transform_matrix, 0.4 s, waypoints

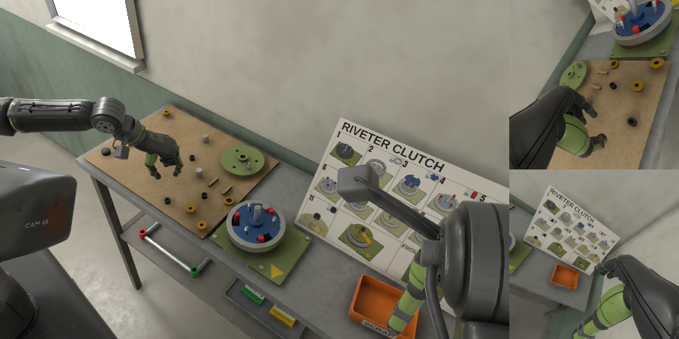R 357 -338 383, 0 0 -100, 100 0 0, 96, tips 15 -12 123, 21 106 124, 4 106 125, -13 107 122, -28 104 102. L 426 269 69, 0 0 -100, -86 51 0, 17, tips 15 -24 124, 15 -70 125, 6 -43 74, -10 -40 66, -22 -39 60. Base. Camera 79 -305 736, 56 44 -70, 67 -74 7
right matrix: 0.000 1.000 -0.001 0.357 1.000 0.000 0.001 -0.338 0.001 -0.001 -1.000 0.383; gripper: 0.096; thumb: 0.015 -0.012 0.123; index: 0.021 0.106 0.124; middle: 0.004 0.106 0.125; ring: -0.013 0.107 0.122; little: -0.028 0.104 0.102
left matrix: -0.508 -0.862 -0.003 0.426 -0.862 0.508 0.004 0.269 -0.002 0.005 -1.000 0.069; gripper: 0.017; thumb: 0.015 -0.024 0.124; index: 0.015 -0.070 0.125; middle: 0.006 -0.043 0.074; ring: -0.010 -0.040 0.066; little: -0.022 -0.039 0.060
base: 0.000 0.000 0.000

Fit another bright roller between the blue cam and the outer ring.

right matrix: 0.000 1.000 -0.002 0.357 1.000 0.000 0.003 -0.338 0.003 -0.002 -1.000 0.382
left matrix: -0.509 -0.861 0.003 0.509 -0.861 0.509 0.002 0.242 -0.003 -0.001 -1.000 0.065; index: 0.015 -0.069 0.125; ring: -0.010 -0.040 0.065; little: -0.021 -0.039 0.059
